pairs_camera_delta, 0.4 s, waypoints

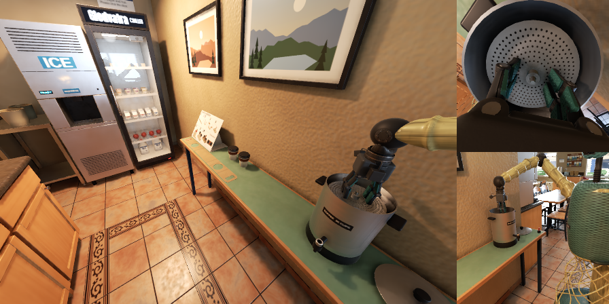R 458 148 544, 0 87 50, 91 20 -35, 56. Base. Camera 1454, 0 -87 -50

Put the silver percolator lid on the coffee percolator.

position x=+18 y=-31 z=-42 rotation rx=+0.1 ry=+2.0 rz=+1.2 | base forward=+0 left=+0 turn_left=+0.0
